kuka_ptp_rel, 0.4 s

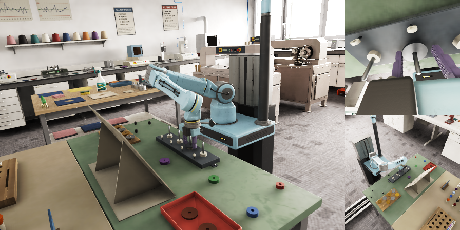R joints -160 -69 -100 119 -100 86 70, 441 219 43, 0 -1 -100, 0 -100 1, 56. Torso joints 524. Base. Camera 1000 1001 481, -49 -82 -29, -84 53 -8

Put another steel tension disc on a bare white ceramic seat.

PTP_REL {A1 0.43, A2 1.53, A3 2.64, A4 -0.92, A5 1.84, A6 2.40, A7 -2.02}
